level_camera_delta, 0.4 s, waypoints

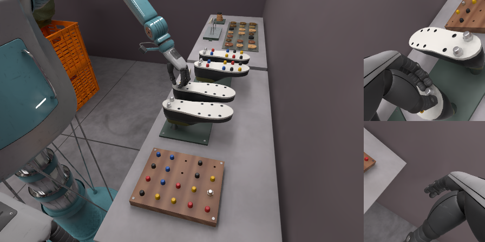R -199 346 96, 0 100 0, 94 0 -34, 96, tips 15 -12 123, 21 106 124, 4 106 125. L -23 462 726, 0 100 0, -83 0 57, 19, tips 15 -30 124, 23 -64 125, 6 -64 125. Base. Camera 586, -1 68 73, 100 1 0

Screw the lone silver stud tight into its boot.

R500500500 L501500500500456500499t500500500i500500500m500500500
